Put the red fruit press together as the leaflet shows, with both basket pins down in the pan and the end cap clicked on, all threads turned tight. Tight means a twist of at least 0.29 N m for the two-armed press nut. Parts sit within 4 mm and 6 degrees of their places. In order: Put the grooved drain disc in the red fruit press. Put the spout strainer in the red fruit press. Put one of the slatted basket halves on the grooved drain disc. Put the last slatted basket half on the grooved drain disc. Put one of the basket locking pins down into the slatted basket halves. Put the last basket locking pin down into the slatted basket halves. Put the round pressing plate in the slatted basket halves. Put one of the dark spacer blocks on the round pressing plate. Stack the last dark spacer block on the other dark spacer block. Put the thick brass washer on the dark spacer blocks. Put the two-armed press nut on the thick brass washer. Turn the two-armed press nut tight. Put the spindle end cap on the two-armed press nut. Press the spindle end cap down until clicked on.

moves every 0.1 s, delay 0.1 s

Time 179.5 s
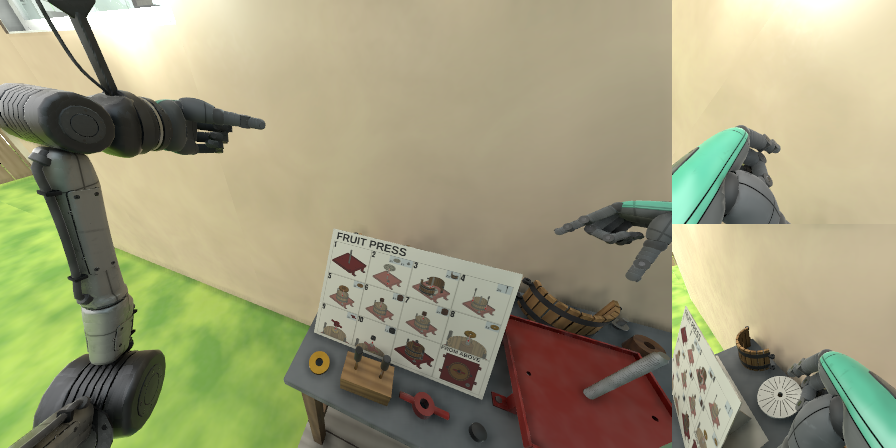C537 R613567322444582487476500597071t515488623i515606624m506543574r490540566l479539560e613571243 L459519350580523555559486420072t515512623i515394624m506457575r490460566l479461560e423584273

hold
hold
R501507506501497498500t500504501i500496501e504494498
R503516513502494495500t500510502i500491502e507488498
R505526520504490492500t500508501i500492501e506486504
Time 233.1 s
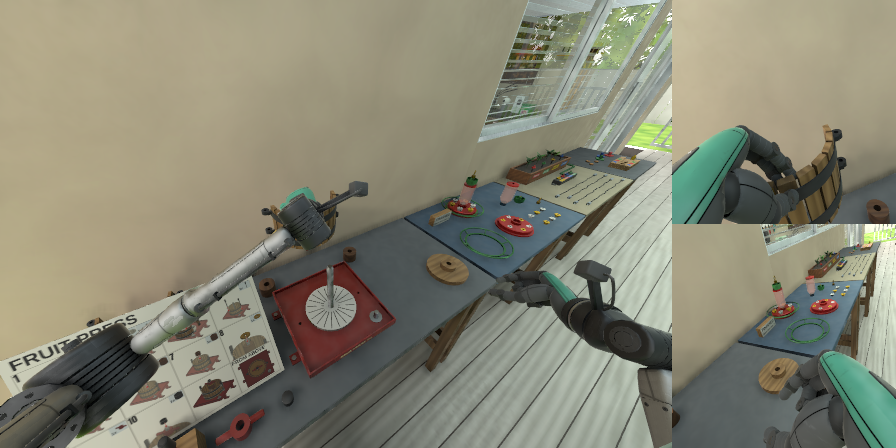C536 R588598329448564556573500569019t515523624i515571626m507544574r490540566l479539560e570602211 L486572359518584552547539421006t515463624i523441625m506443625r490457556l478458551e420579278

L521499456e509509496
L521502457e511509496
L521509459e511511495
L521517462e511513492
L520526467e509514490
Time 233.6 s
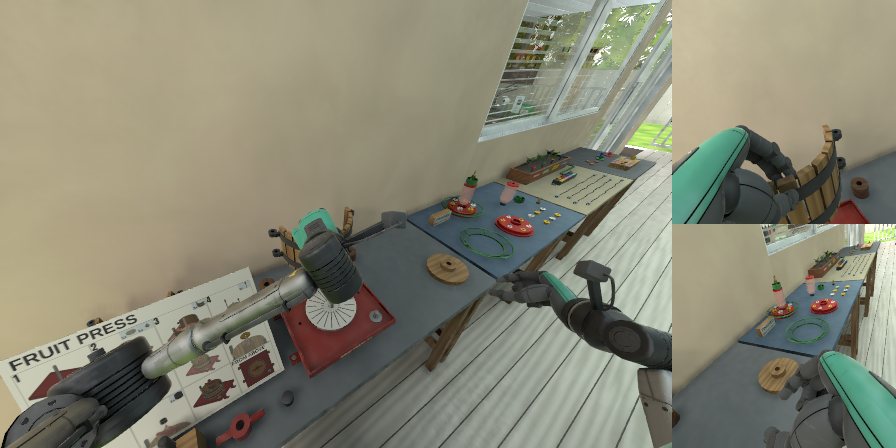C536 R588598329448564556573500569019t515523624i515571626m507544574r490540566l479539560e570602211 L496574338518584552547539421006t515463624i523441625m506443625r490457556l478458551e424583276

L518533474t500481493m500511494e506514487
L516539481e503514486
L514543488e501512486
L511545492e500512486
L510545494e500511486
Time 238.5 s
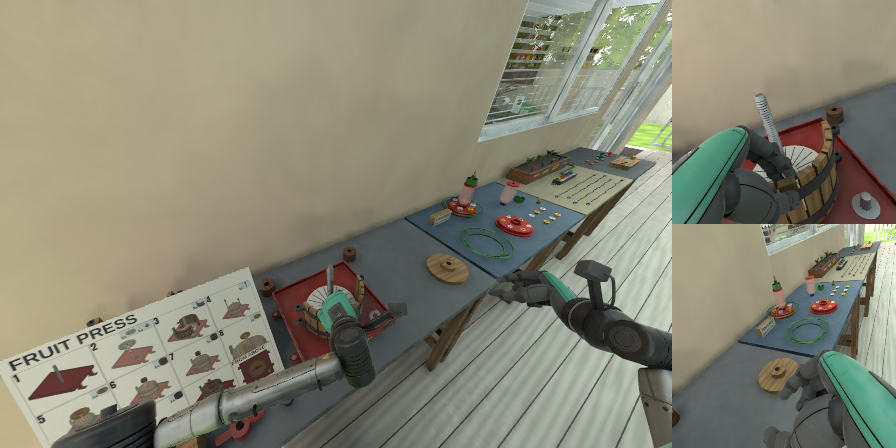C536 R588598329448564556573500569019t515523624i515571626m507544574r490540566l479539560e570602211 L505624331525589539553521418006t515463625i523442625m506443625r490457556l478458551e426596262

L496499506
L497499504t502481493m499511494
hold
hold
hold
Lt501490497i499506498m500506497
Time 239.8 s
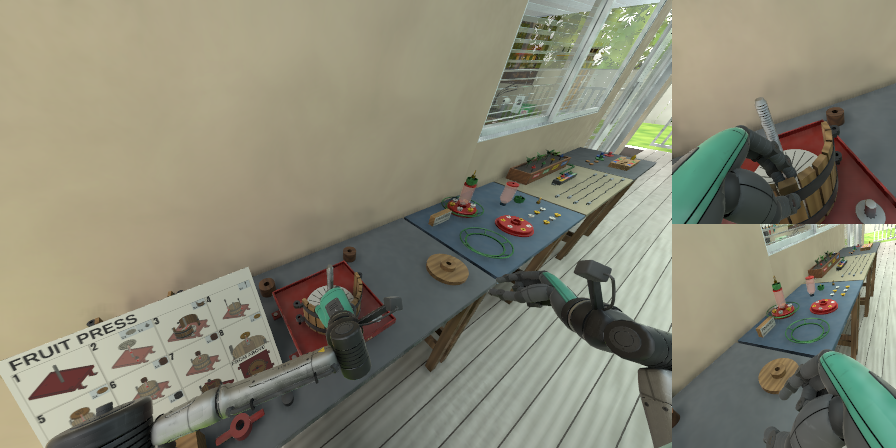C536 R588598329448564556573500569019t515523624i515571626m507544574r490540566l479539560e570602212 L504624333525589539552522418014t515467625i523438625m506439625r490457556l478458551e425595262

Li500495500r500502507l500501503
Ll501502504
Lr500499503
Lr500500502l501501503
Lr500500502
Ll500500502
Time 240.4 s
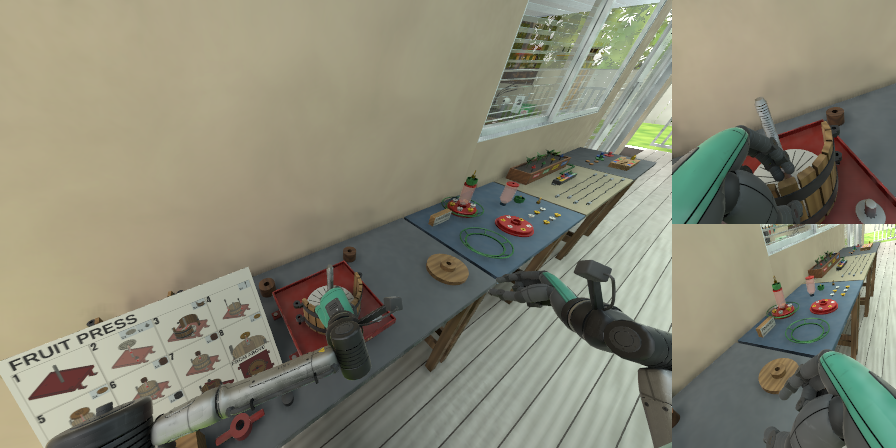C536 R588598329448564556573500569019t515523624i515571626m507544574r490540566l479539560e570602212 L504624333525589539552522417028t515475624i523432625m507432625r490459564l479461557e425595262

Lr500501501
Lr500501501
hold
L500498500
L500489500
L499476499
L494462497500501500500e494493508
L487454495499503500500e486490509
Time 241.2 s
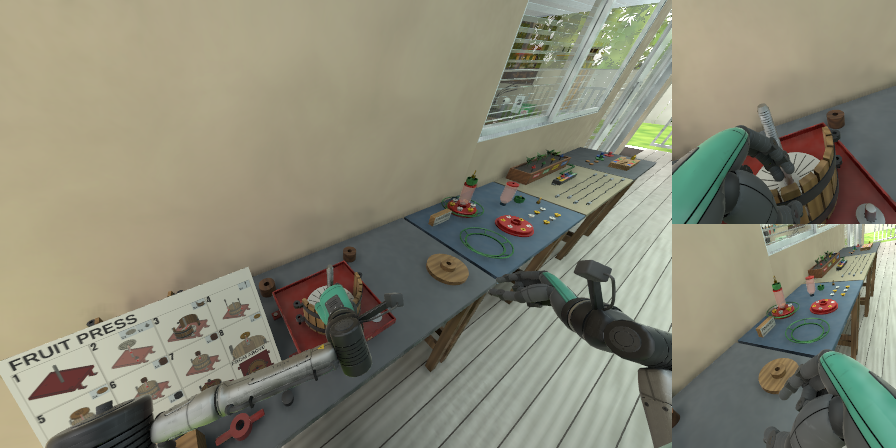C536 R588598329448564556573500569019t515523624i515571626m507544574r490540566l479539560e570602211 L504620333525589539552521417028t515475624i523432625m506432625r490460566l478461559e425595263

L478454495498508501500e473486506
L471458497497514501500
L467463500496519501500
L468465501496520501500
L468466501496520501500
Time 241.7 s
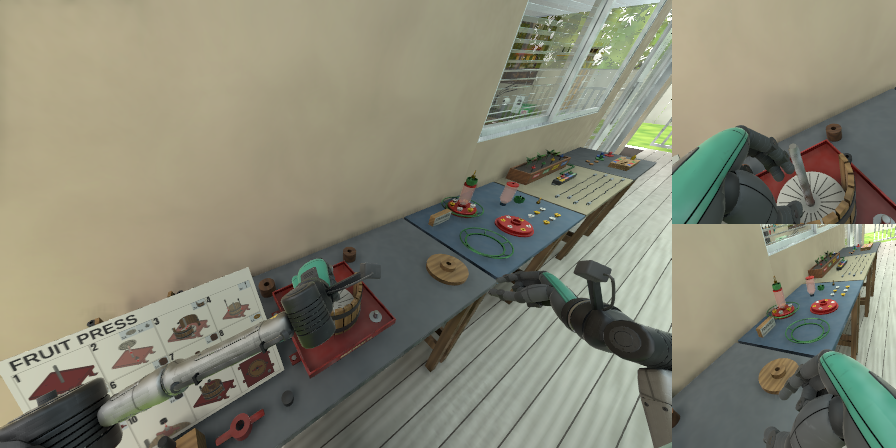C536 R588598329448564556573500569019t515523624i515571626m507544574r490540566l479539560e570602211 L493599331530590531537519409028t515475624i523432625m507432625r490460566l478461559e411587265

L469467501496520501500
L469468502497521501500e459468491
L470470501497521502500e463467490
L470473501496520502500
L470475501496520502500
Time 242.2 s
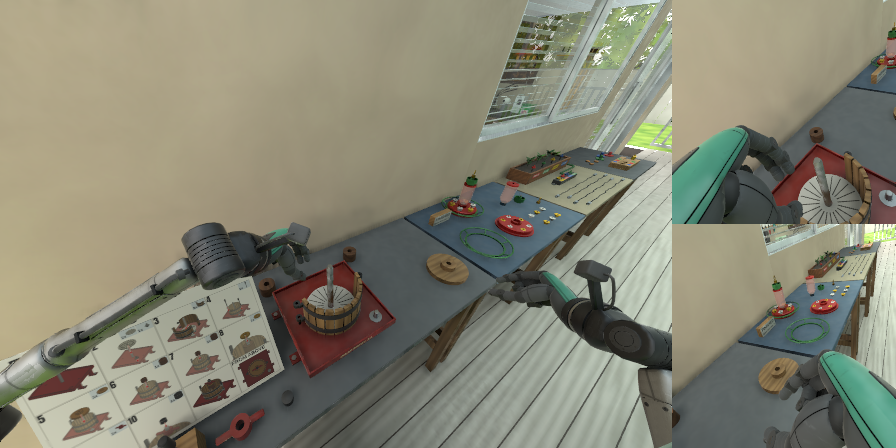C536 R588598329447564556573500569019t515523624i515571626m507544574r490540566l479539560e570602211 L478582331536592513502514401028t515475624i523432625m506432625r490460566l478461559e390573261

L470480501497520502500
L471482501497521503500
L471486500497521503500
L472488500498521503500
L472491500499520503500
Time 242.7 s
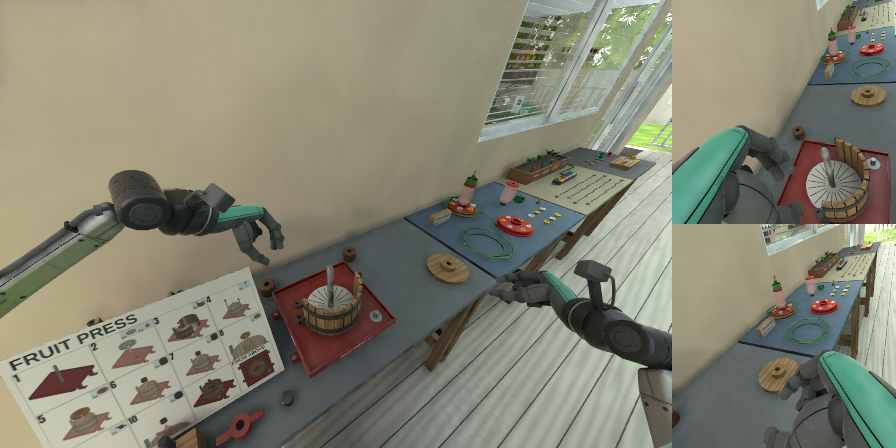C536 R588598329448564556573500569019t515523624i515571626m507544574r490540566l479539560e571602212 L463572331533594496466508406028t515475624i523432625m506432625r490460566l478461559e380561256

L473493500499520504500
L473497500499520505500
L473499500499521505500
L473500500499521504500
L474500500500520504500
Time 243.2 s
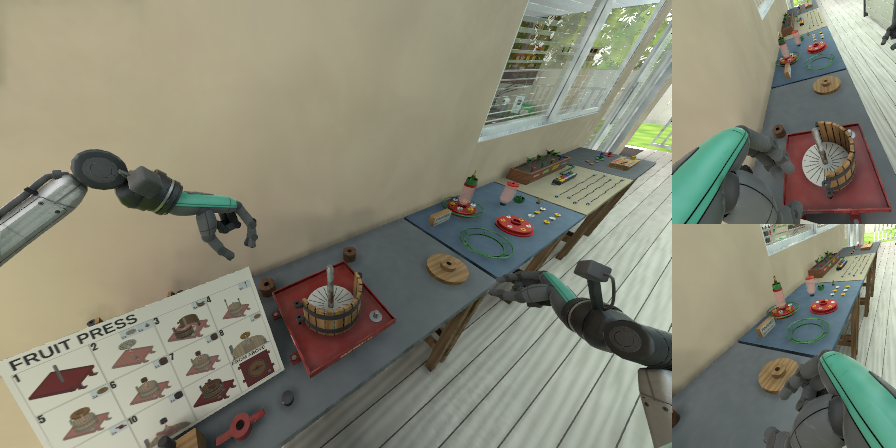C536 R588598329448564556573500569019t515523624i515571626m507544574r490540566l479539560e571602212 L448569330523596485436503424028t515475624i523432625m506432625r490460566l478461559e379558255

L474500500500520505500
L474500500500520505500
L473500500499521505500
L473500500499521505500
L474500500500520505500
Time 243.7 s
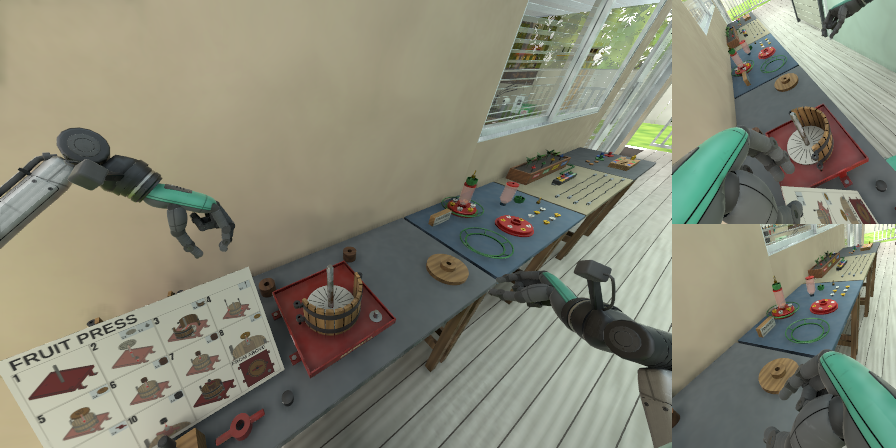C536 R588598329448564556573500569019t515523624i515571626m507544574r490540566l479539560e570602212 L434569330509597479413498451028t515475624i523432625m506432625r490460566l478461559e381556260

L474500499500520505500
L474500499500520505500e504491511
L474500499499520505500e501484509
L473499499499520505500e499480506
L473499499500520505500e499479506
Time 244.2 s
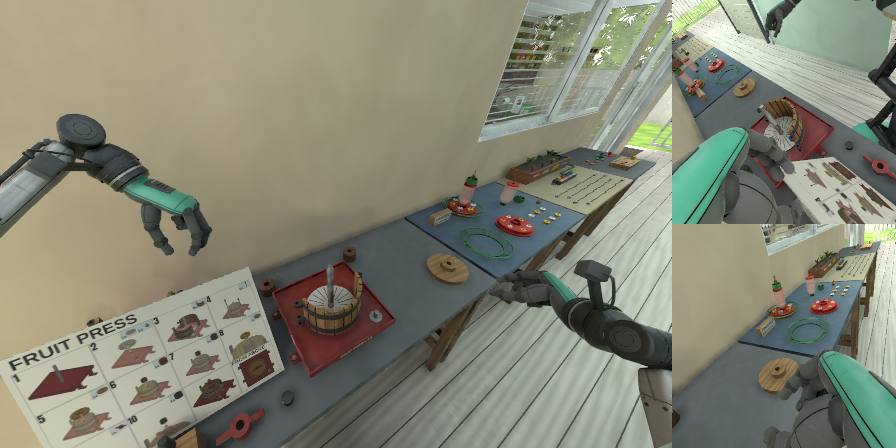C536 R588598329448564556573500569019t515523624i515571626m507544574r490540566l479539560e571602212 L420569330494597478402490484028t515475624i523432625m506432625r490460566l478461559e383552265

L473501499500520505500e499480504
L473505498500520504500e499482504
L472509498500521504500e499485501
L471513498501521504500e499488502
L469519499501520504500e498490498
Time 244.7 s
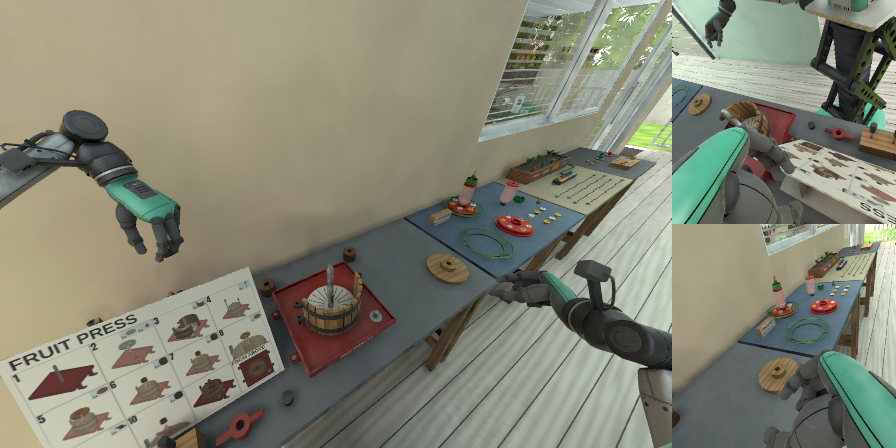C536 R588598329448564556573500569019t515523624i515571626m507544574r490540566l479539560e570602212 L406571329480596483403483519028t515475624i523432625m506432625r490460566l478461559e382543267

L468525498502520504500e497494498
L468531498502521504500e497499495
L467537498502521503500e498504496
L466543498503520502500e497508494
L466547498503519502500
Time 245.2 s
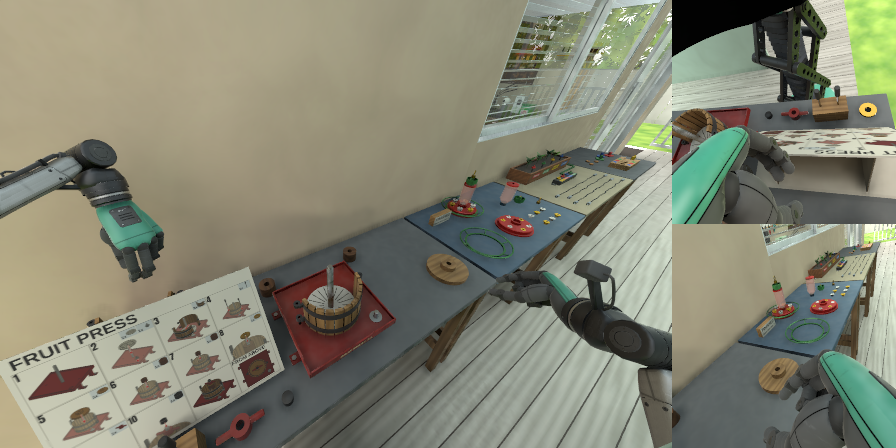C536 R588598329448564556573500569019t515523624i515571626m507544574r490540566l479539560e570602212 L389585329470595495417476551028t515475624i523432625m506432625r490460566l478461559e381541266

L467549497503518502500
L469550497503518502500
L469550498503517502500
L469550498503517501500
L472548498503515501500
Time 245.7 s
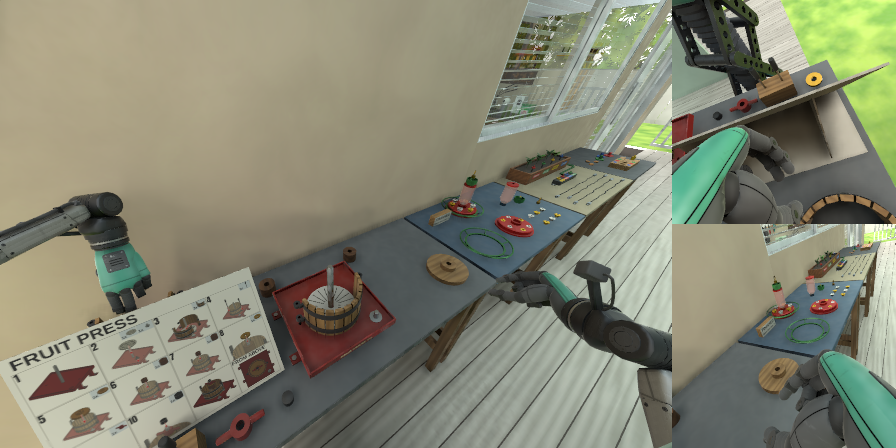C536 R588598329448564556573500569019t515523624i515571626m507544574r490540566l479539560e570602211 L373610329468594510438471573028t515475624i523432625m506432625r490460566l478461559e381547264

L477545498503512501500
L486537498502507501500
L493527498
L498514499
hold
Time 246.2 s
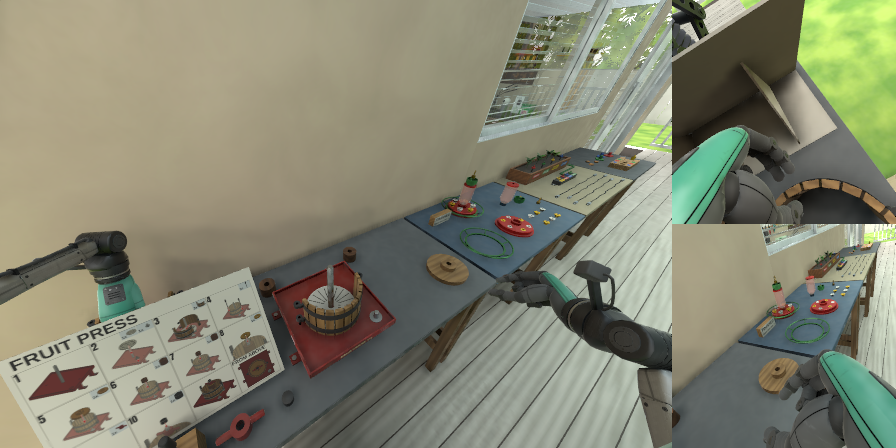C536 R588598329448564556573500569019t515523624i515571626m507544574r490540566l479539560e571602211 L363631328469593518451468581028t515475624i523432625m506432625r490460566l478461559e383554265

L501500500
hold
hold
L501508501t500495500i500505500m500505500
L501517502
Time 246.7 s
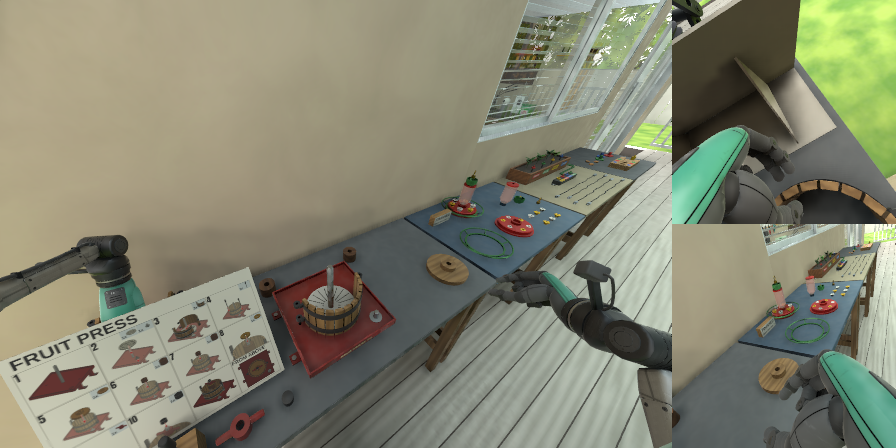C536 R588598329448564556573500569019t515523624i515571626m507544574r490540566l479539560e570602211 L363632328469593519451467581028t515475624i523432625m506432625r490460566l478461559e383554265

L501521502i500505500m500505500
L501518501t500496500i500505500m500505500
L501511501i500505500m500505500
Lt500496500i500505500m500506500
Lt500496500i500505500m500506500
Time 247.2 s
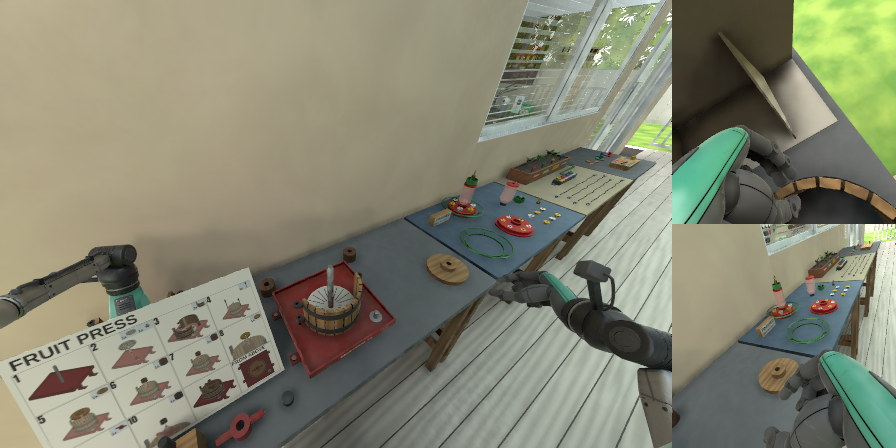C536 R588598329448564556573500569019t515523624i515571626m507544574r490540566l479539560e570602211 L363640329469593518451468581013t515468624i524440626m506440626r490460566l478461559e387558268

Lt500496500i500506500m500500499
Lt500501500i500506500
Lt501493498i499503499m499505498
Lt502484495i498506497m499509498r500500498l501499498
Lt502476492i498508496m499512496r500500497
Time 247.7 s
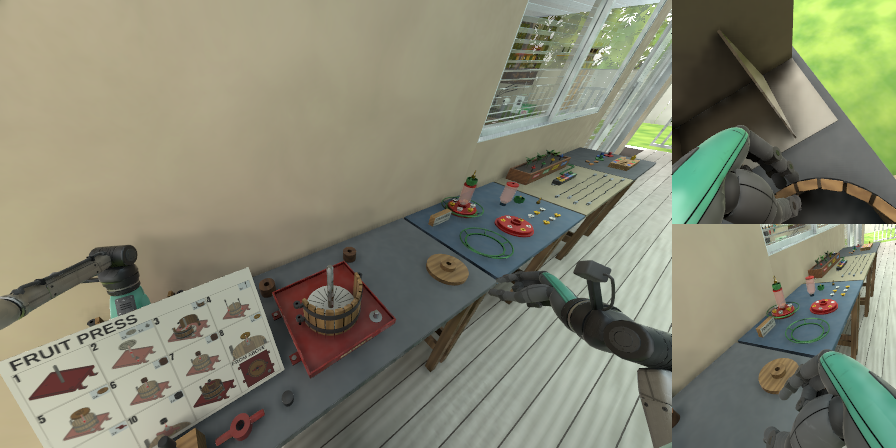C536 R588598329448564556573500569019t515523624i515571626m507544574r490540566l479539560e570602211 L363640329469593519451467581010t515468625i524445626m506442625r490460566l478461559e387558268

Lt503476491i498509495r500500497l501499497
Li498510496r500500497
Lt502477491r500500497l500500498
Lm500511495r500500497l500500498
hold
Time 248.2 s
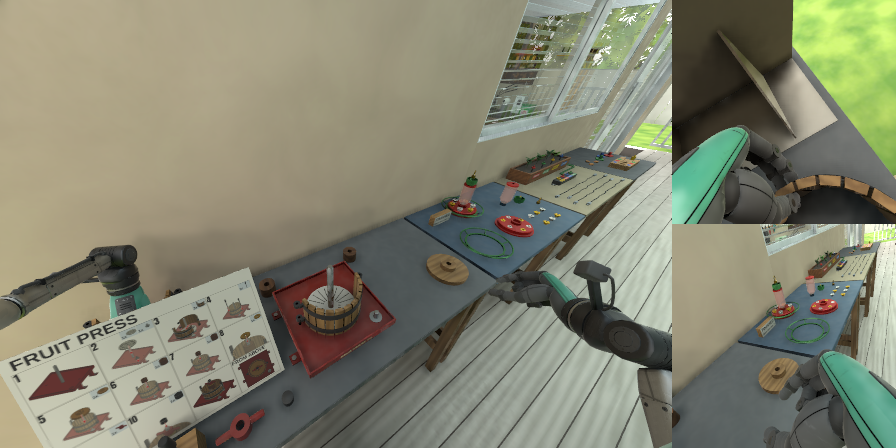C536 R588598329448564556573500569019t515523624i515571626m507544574r490540566l479539560e570602211 L363640329469593519451468581006t515466624i523444625m506444625r490460562l479460555e387558268

L500495499t501478492r500499497l500499498e496494499
L501486499
L502473498
L506462498500499501500m498512494r500499498l500499498
L511453500500498501500
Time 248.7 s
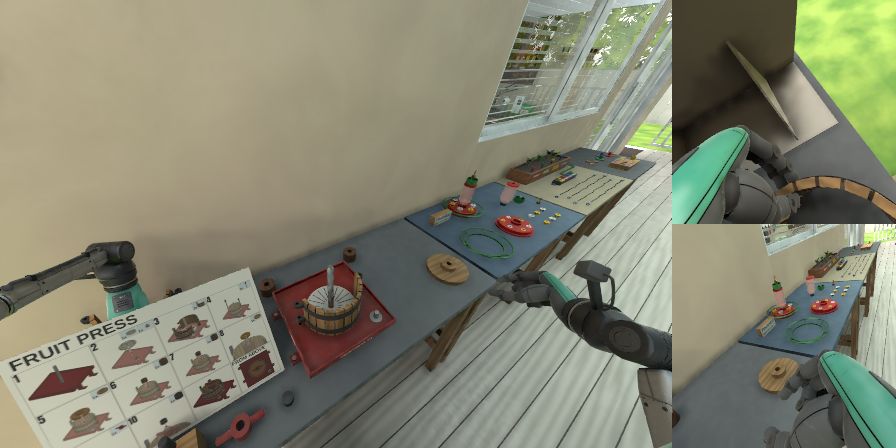C536 R588598329448564556573500569019t515523624i515571626m507544574r490540566l479539560e571602211 L364636328469593518451468581007t515466624i523444625m507444626r490459558l479459553e385555266

L518448504500497500500
L523445507500497500500r499499499
L525444509500496500500
L526445509500495500500
L526446509500494500500e502483508
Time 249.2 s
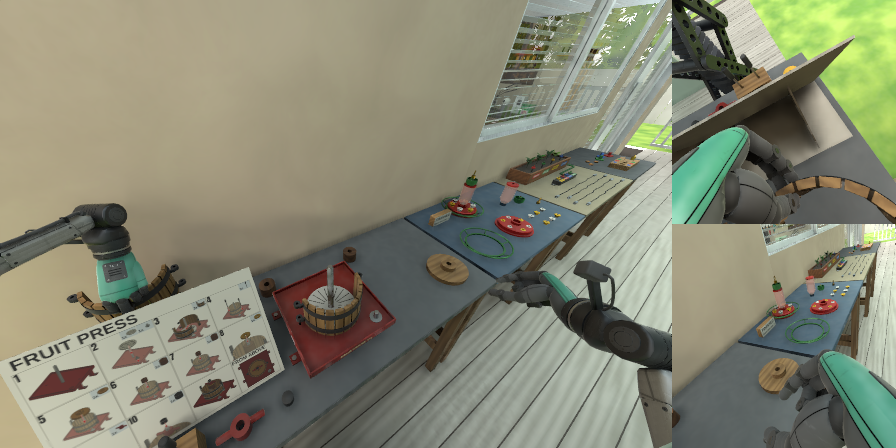C536 R588598329448564556573500569019t515523624i515571626m507544574r490540566l479539560e571602211 L372610330468593517448468579006t515466625i523445625m506444626r490458556l478458551e380547263

L529447509500493500500e504483510
L531448510501490500500e506484513
L535452510500487500500e508481513
L537454511500484500500e510475515
L539459511500481500500e511473515
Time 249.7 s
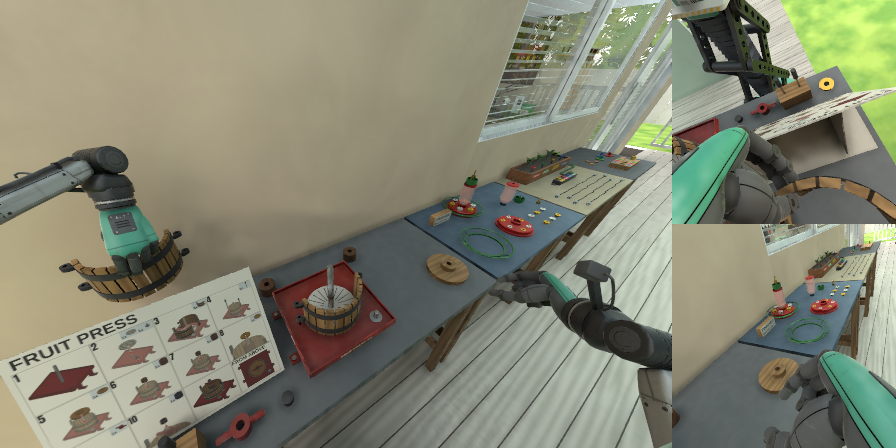C536 R588598329448564556573500569019t515523624i515571626m507544574r490540566l479539560e571602211 L387584334466593512436468570006t515466625i523445625m506444626r490458556l478458551e382538268

L538464511501480500500e511478513
L537469510501479500500
L536471510500479500500
L535474510500479500500
L534476510500479500500
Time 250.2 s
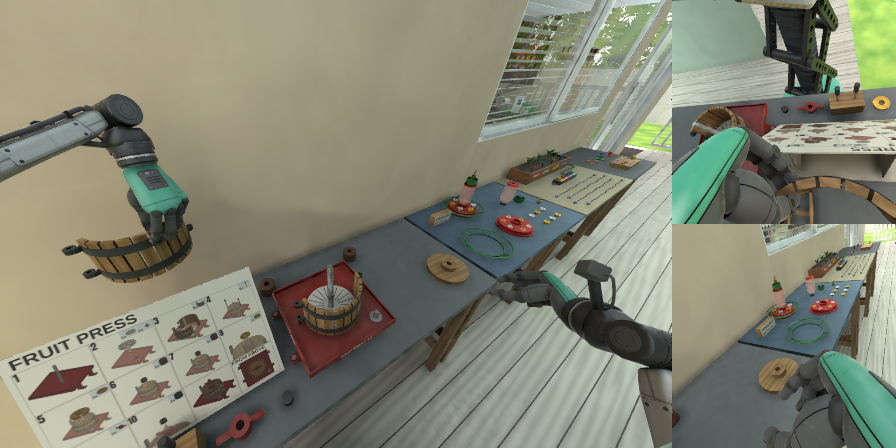C536 R588598329448564556573500569019t515523624i515571626m507544574r490540566l479539560e571602211 L406566339464593499416468544006t515466625i523445625m506444626r490458556l478458551e388529275

L533479511501479500500
L530483512501479500500
L528487513500479500500i499509496m499513493r500499500e513492510
L526491514500479500500e512492508
L524495514500480501500
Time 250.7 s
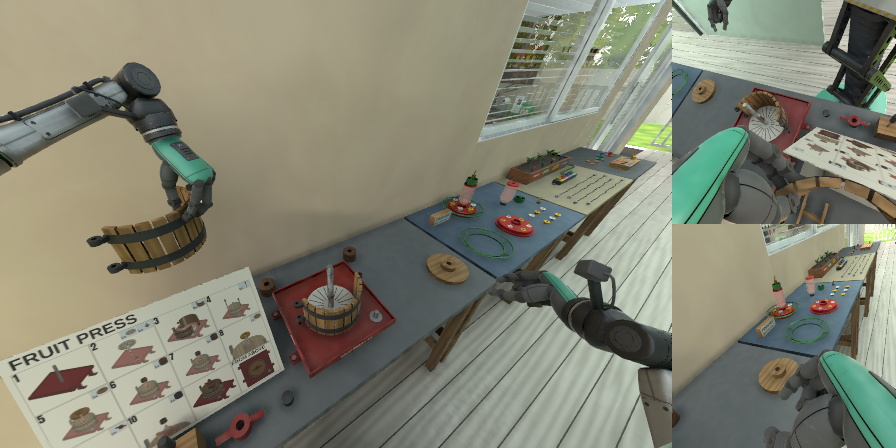C536 R588598329448564556573500569019t515523624i515571626m507544574r490540566l479539560e571602211 L422557345467593486406468511006t515466625i524445625m506444625r490458556l478458551e395525281

L522498515501480501500
L521501516501480501500
L519504517501479500500
L518507517500479500500
L518507517500479500500
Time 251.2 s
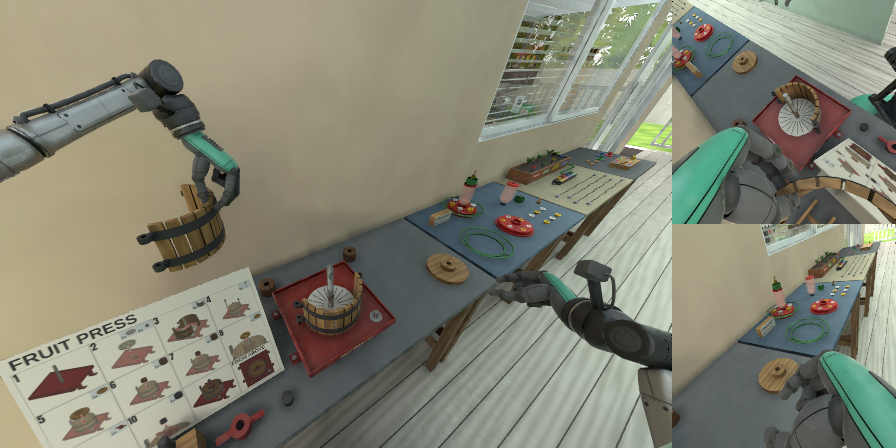C536 R588598329448564556573500569019t515523624i515571626m507544574r490540566l479539560e571602211 L433557352473593475408467477006t515466625i524445625m506444625r490457556l478458551e401524285

L518507517501480500500
L517507517501480501500
L517507516500479501500
L518506516500479500500
L518506517501479500500
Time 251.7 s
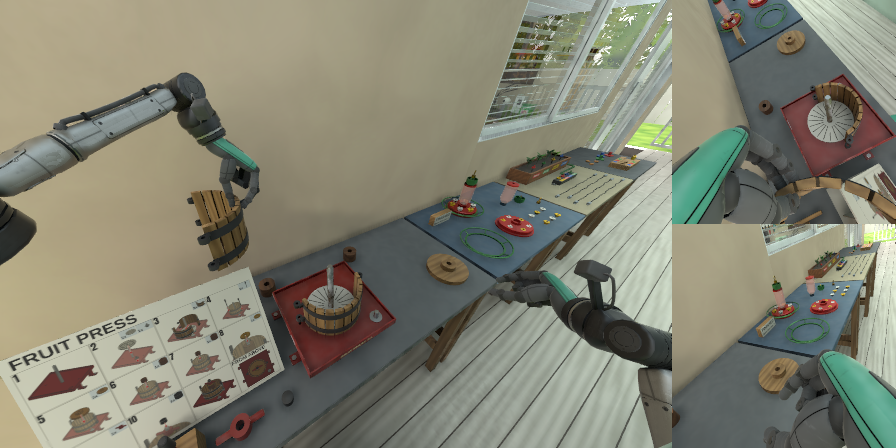C536 R588598329448564556573500569019t515523624i515571626m507544574r490540566l479539560e571602211 L443561360484593467422467446006t515466625i524445625m506444625r490457556l478458551e406526288

L518507517501480500500
L517507516500480501500
L517507516500479501500
L518506516500479500500
L518506516501479500500
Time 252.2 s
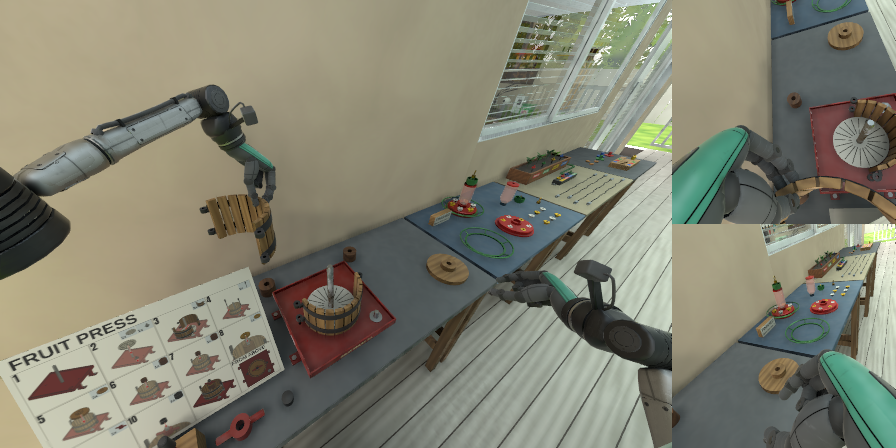C536 R588598329448564556573500569019t515523624i515571626m507544574r490540566l479539560e571602211 L452565369496593463447467422006t515466625i524445625m506444625r490457556l478458551e412526291

L517506516500479500500
L517507516500480500500
L517508516500480500500
L518508515500479501500e521496505
L517510513500479501500
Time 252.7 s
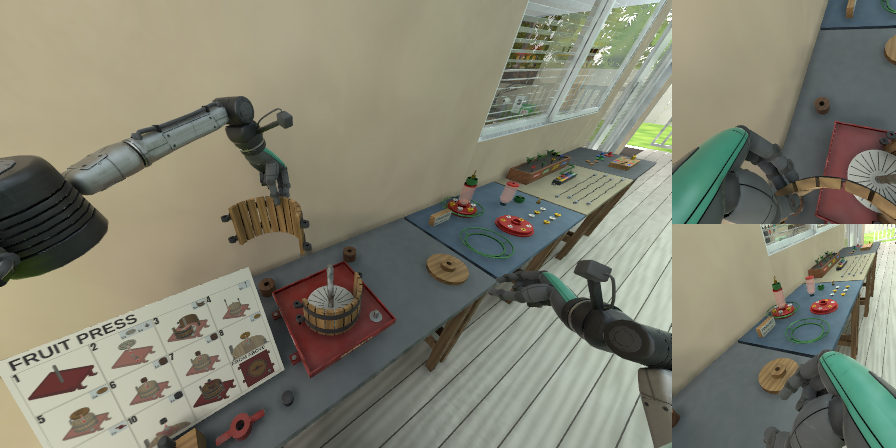C536 R588598329448564556573500569019t515523624i515571626m507544574r490540566l479539560e571602211 L461569377510593465478467408006t515466625i524445625m506444625r490457556l478458551e420527294

L516514511501480500500
L515522507500480500500
L514530503500480500500t503478491i497508497m499513492
L513537500500480500500
L511544496500480500500
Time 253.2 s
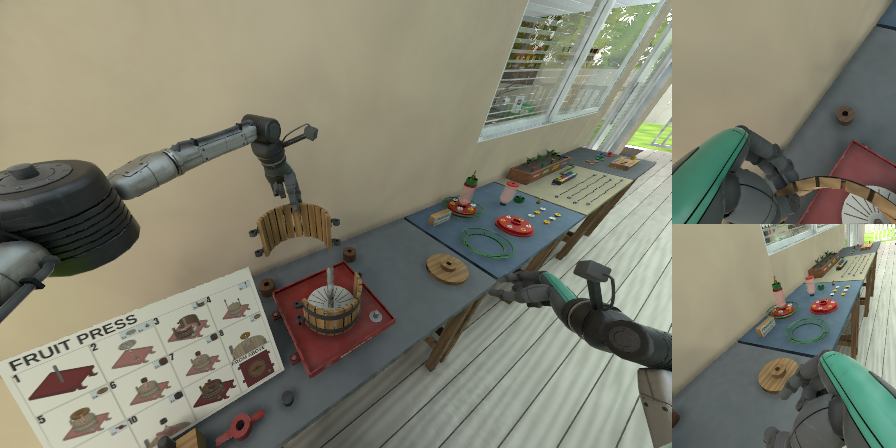C536 R588598329448564556573500569019t515523624i515571626m507544574r490540566l479539560e570602211 L470579382521593470512467406006t515466625i524445625m505445625r490457556l478458551e427529296

L510549493500481500500
L509552491500481500500e500517500
L509550490500483500500e503516500
L508547490500486500500e505517500
L506539492500491500500t501478492e506516500
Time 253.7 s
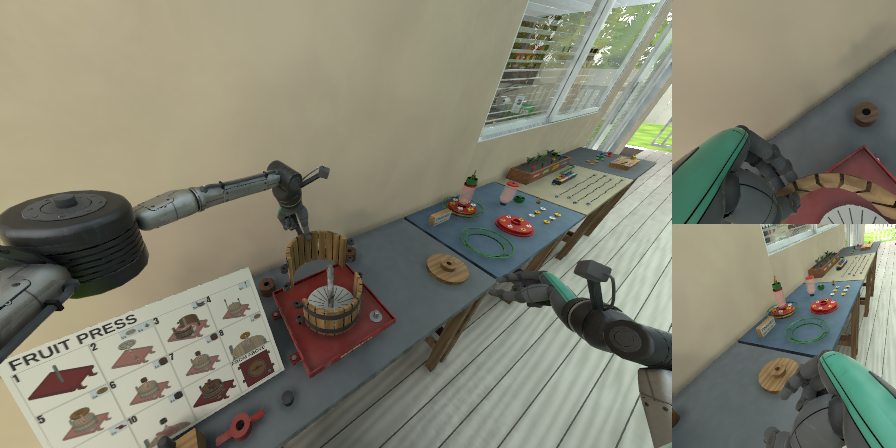C536 R588598329448564556573500569019t515523624i515571626m507544574r490540566l479539560e571602211 L475604380530593479542468415006t515466624i523444625m504445624r490457556l478458551e427538296

L504531494
L502519496
L501508498
hold
L500498500
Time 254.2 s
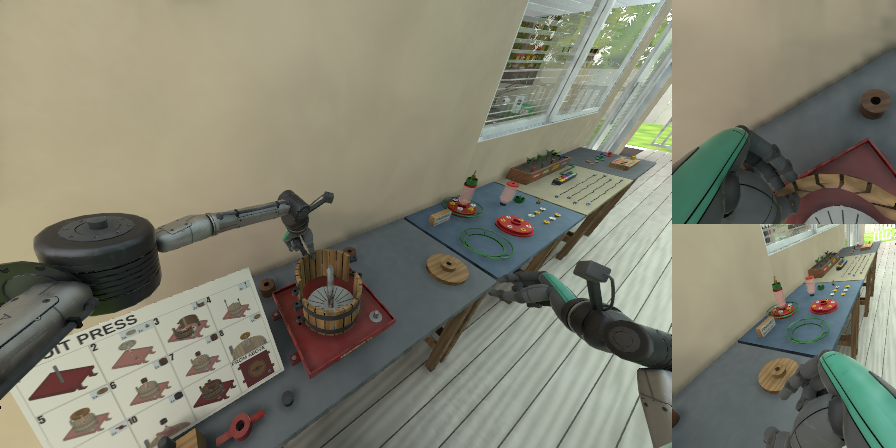C536 R588598329448564556573500569019t515523624i515571626m507544574r490540566l479539560e570602211 L477618377531593482549468419006t515466624i523444625m504445624r490457556l478458551e429544296

hold
L500499500
L501503501499503499500t500477492
L502507501499506499500
L503510501500508500500
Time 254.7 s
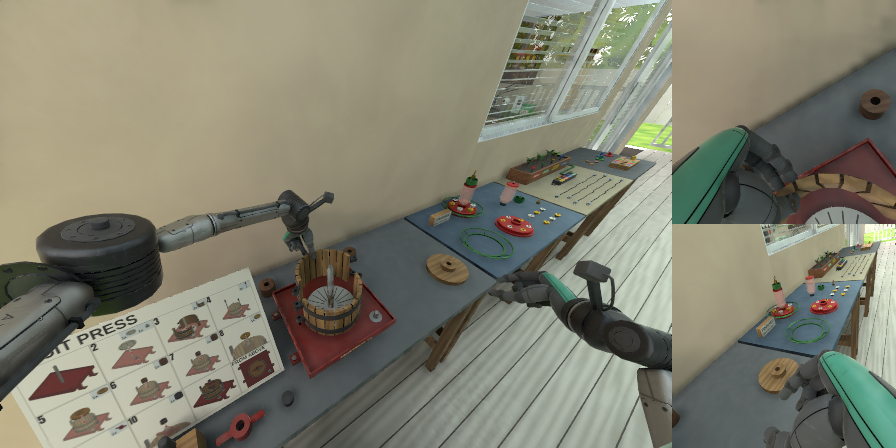C536 R588598329448564556573500569019t515523624i515571626m507544574r490540566l479539560e570602211 L478619378531593481547468418006t515466624i523444625m504445624r490457556l478458551e429545296

L504510501502507501500
L502509500504504501500
L500507498504501501500
L499503496505500501500
L500500496505500501500
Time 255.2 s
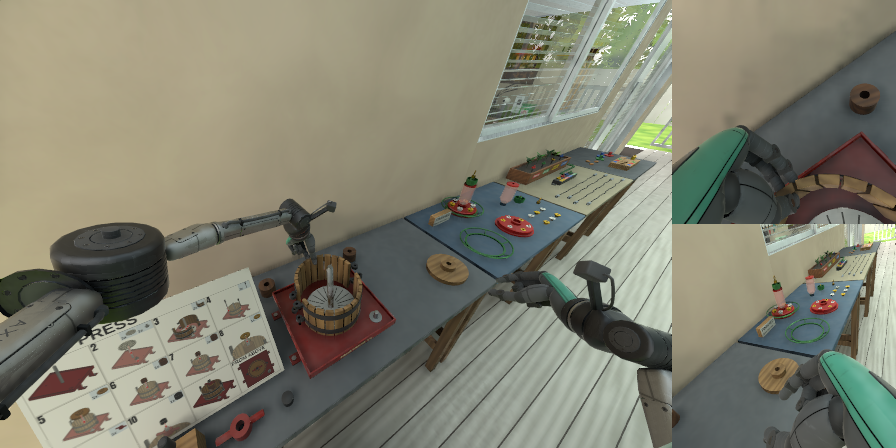C536 R588598329448564556573500569019t515523624i515571626m507544574r490540566l479539560e570602211 L478624378528594482540471413006t514466625i523444625m504445624r490457556l478458551e430548295

L500499496505500501500
L501499496505500501500
L502499494504500500500t499478491m501513493
L503499493503500500500
L504499492e495494500
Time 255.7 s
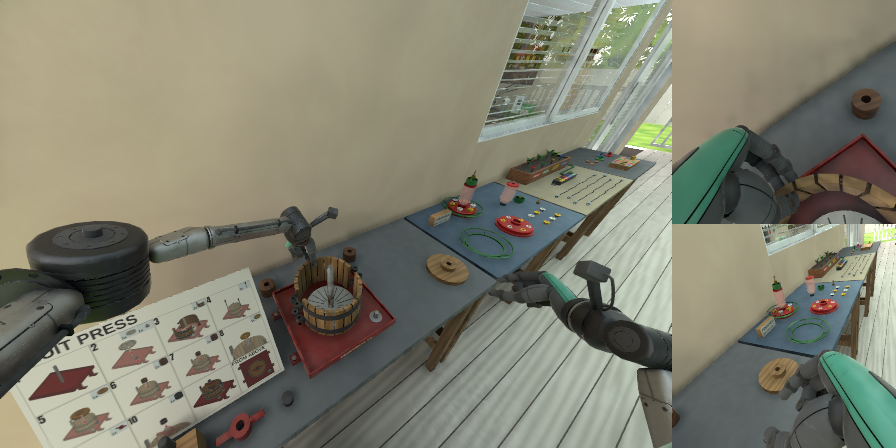C536 R588598329448564556573500569019t515523624i515571626m507544574r490540566l479539560e570602211 L479624376527596491541480411006t514466625i523444625m504445624r490457556l478458551e425547295

L504499492
L503499494
hold
L500499500
hold
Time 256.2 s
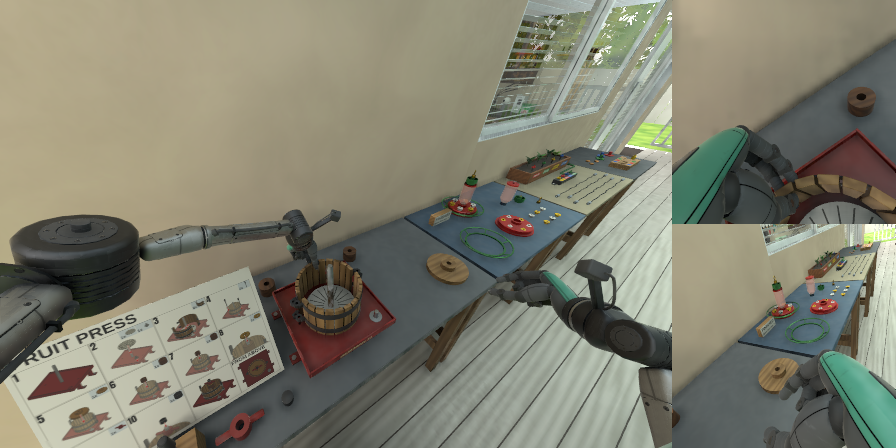C536 R588598329448564556573500569019t515523624i515571626m507544574r490540566l479539560e571602211 L480624373526596492541481411006t514466624i523444625m504445624r490457556l478458551e423544294

hold
L501499499500499500500
L501500498500498500500
L502500497500497500500
L502500497500497500500
L503499496
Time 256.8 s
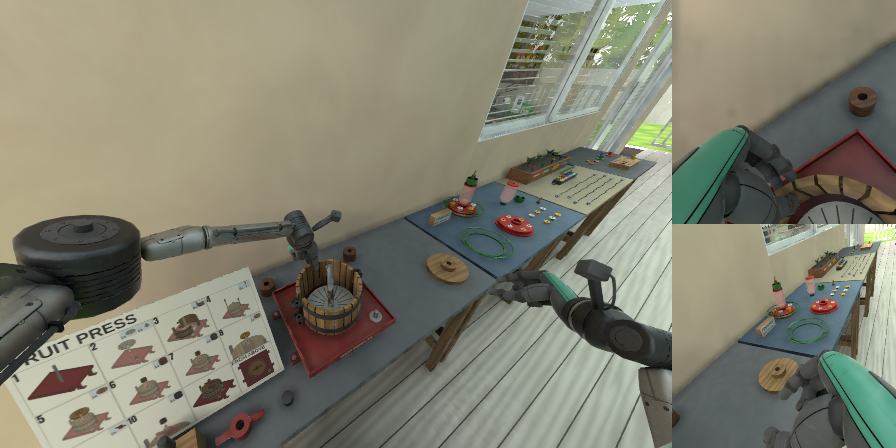C536 R588598329448564556573500569019t515523624i515571626m507544574r490540566l479539560e571602211 L481624373527596492543481412006t513466624i523444625m503445624r490457556l478458551e423545295

L503499495
L502499495
hold
hold
hold
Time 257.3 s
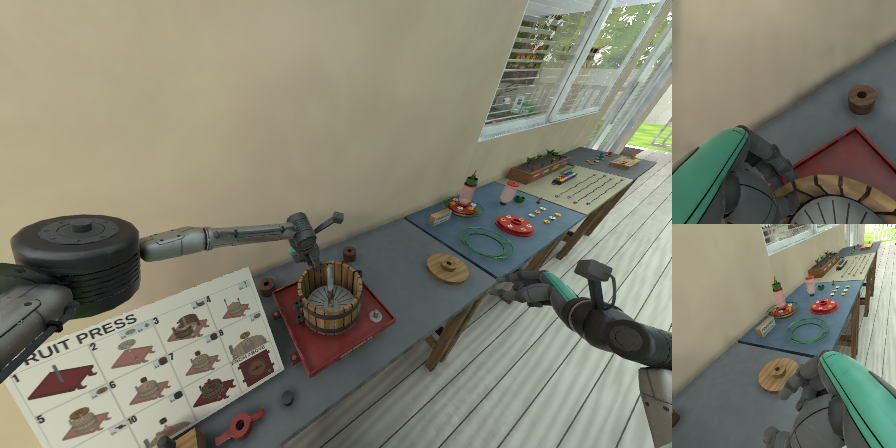C536 R588598329448564556573500569019t515523624i515571626m507544574r490540566l479539560e571602211 L482624371527596493544481412006t513466624i523444625m503445624r490457556l478458551e423544295

L499499502500499500500
L498500504500498500500
L499500501500498500500
L501499497
L501499496500499500500
hold
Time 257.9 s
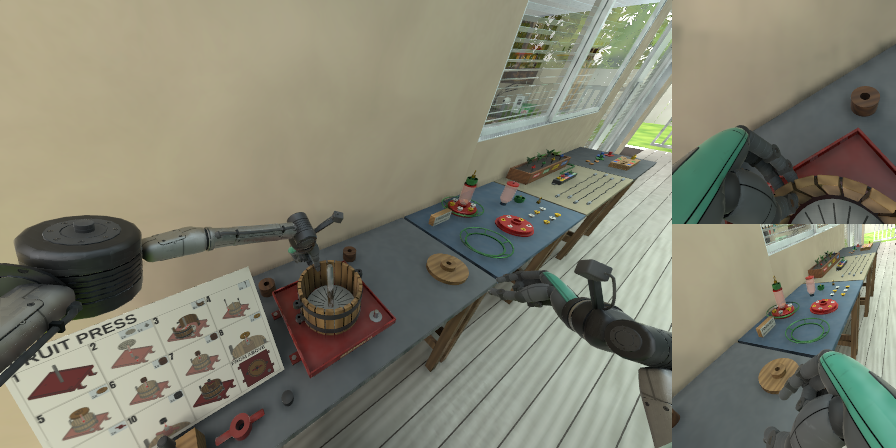C536 R588598329448564556573500569019t515523624i515571626m507544574r490540566l479539560e571602211 L482624371527596493546481413006t513466624i523444625m503445624r490457556l478458551e424545295

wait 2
L500500500t499489497i499505499m501507497
Lt499500500i500501500m500501500
Lt500501500i500499500m500499500
Lt500501500i500498500m500498500
Lt500501500i500497500m500498500
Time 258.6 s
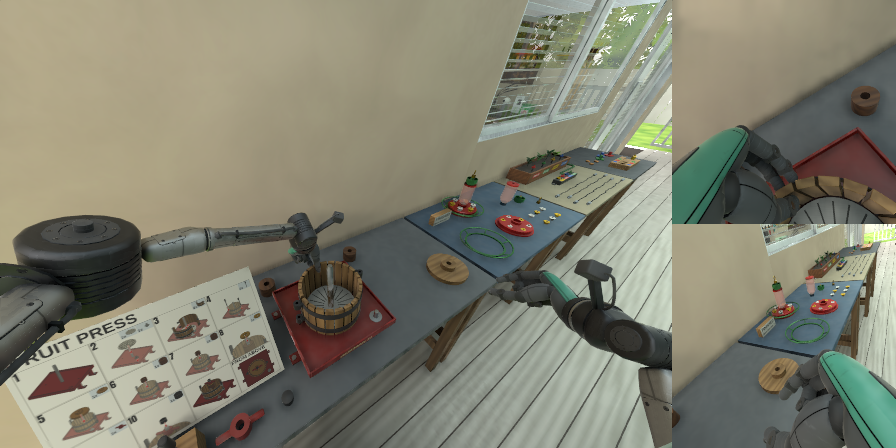C536 R588598329448564556573500569019t515523624i515571626m507544574r490540566l479539560e571602212 L482624371527596494547481414010t513468625i523443626m504444625r490457556l478458551e423545295

Lt500502500i500497500m499497500
Lt501508499i500491500m500491500r500501502l501502502
Li501491499m501490500r500502506l501503503
Lt501504500i501493500m502493501r500501505l500502505
Lm502497500
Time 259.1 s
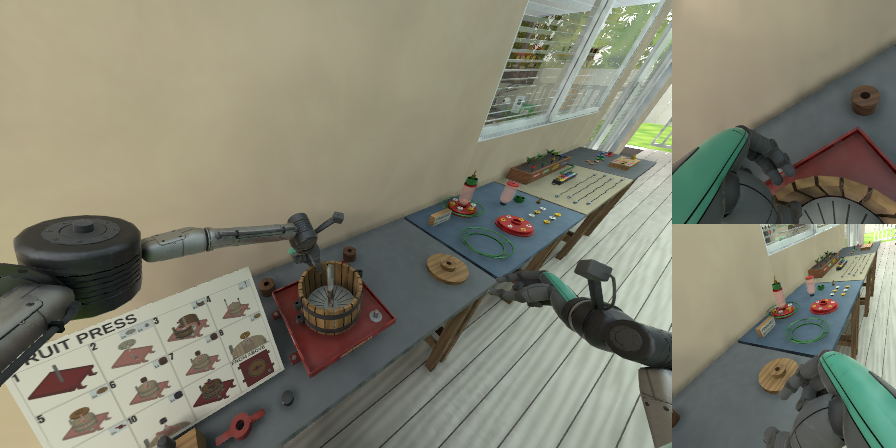C536 R588598329448564556573500569019t515523624i515571626m507544574r490540566l479539560e571602212 L482625371527596494547481414026t514475624i523434625m504434625r490459560l479461554e424545295

Lt501499500m502499500r500500502
Lt501499500r500500502l501500502
Lr500500502
Lr500500502l501500502
Ll500500502
R498500499t500497500i500502500 L500498500r500501501
R489501497500496500500i500503500e507494491 L500489500r500501501
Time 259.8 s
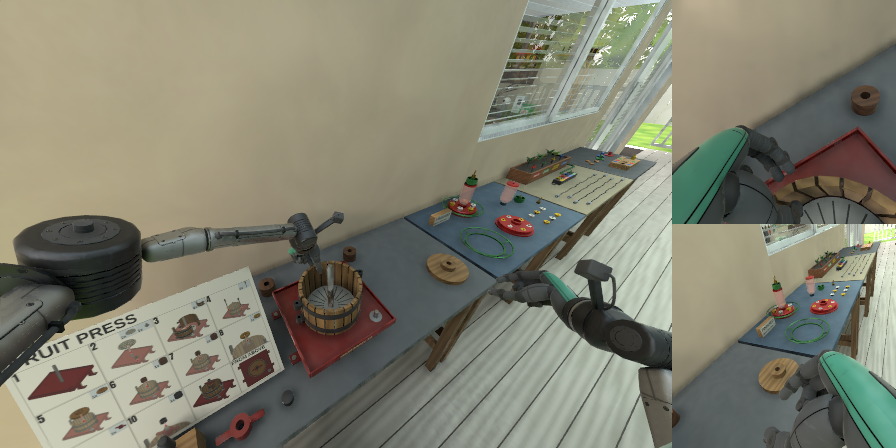C536 R588598329448564556573500569019t515523624i515571626m507544574r490540566l479539560e571602212 L482625371527596494547481414027t515475624i524432626m506432625r490459565l479461559e423545295

R478502493500492500500e513489483 L499477499
R465504488500488500500e511488479 L495464497
R454505485500485500500 L489457493r500500501
R447505484500482500500 L478454487501499498500
R444505483500481500500 L470457480503497497500e458475483
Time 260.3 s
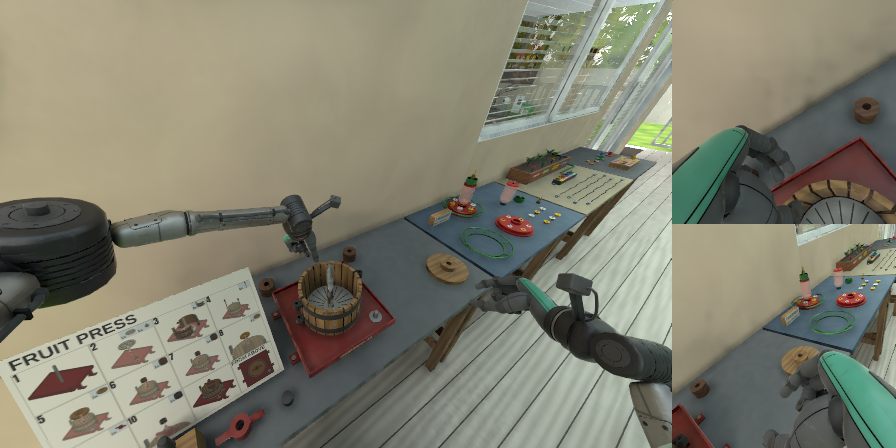C536 R572600324439564546559499580023t515520624i515574626m507544574r490540566l479539560e573599204 L479610369527596494547482414027t515475624i524432626m506432625r490460566l478461559e418538294

R443506483500480500500 L464461476504496496500e454477477
R444505483500481500500 L463462474504496496500e453480472
R445506483500481500500 L461466472504496496500e453488466
R445506483499481501500 L461468472504495495500e456490462
R444505483499480501500 L459470471504495495500
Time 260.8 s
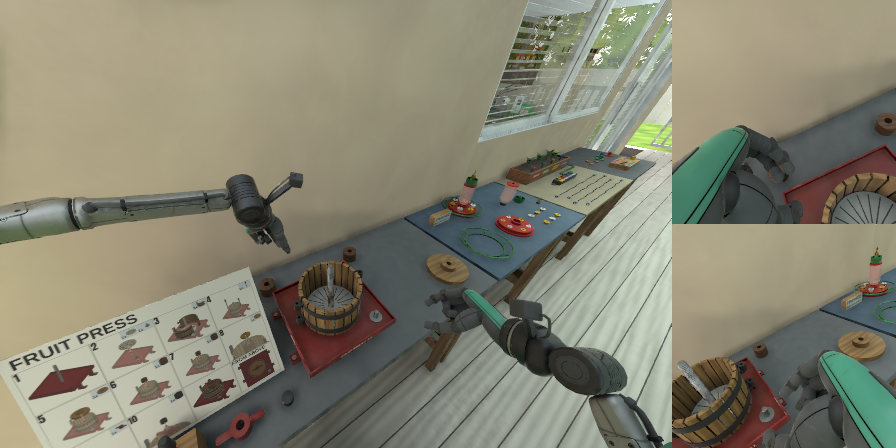C536 R543603315427564523530499595023t515520624i515574626m507544574r490540566l479539560e574596199 L461591357533594504552485416027t515475624i524432626m506432625r490460566l478461559e395528281

R444506483500480500500 L457475470504495495500
R444506484500481500500 L455480468505495495500
R443505484500481500500 L454484467506494495500
R443506484500481500500 L453491466506494495500
R444506484500481500500e494510522 L453495466507494495500
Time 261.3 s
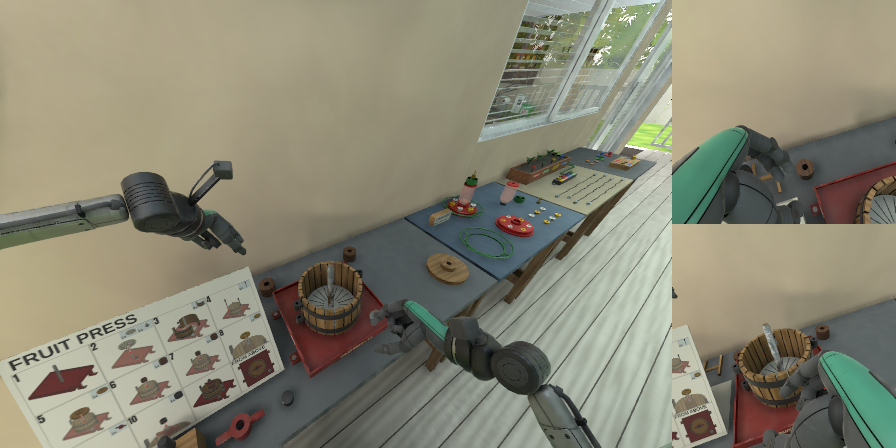C536 R514605305423564498497500600023t515520624i515574626m507544574r490540566l479539560e577597203 L439579342540590516559488420027t515475624i524432626m506432625r490460566l478461559e375528256

R444506484500481500500 L453499466507494496500
R443505484500481500500 L453500465507494496500
R443506484500481500500 L453501465507493495500
R443506484499481500500 L452500466507493495500e507519425
R443506484499482500500 L452501466506494495500
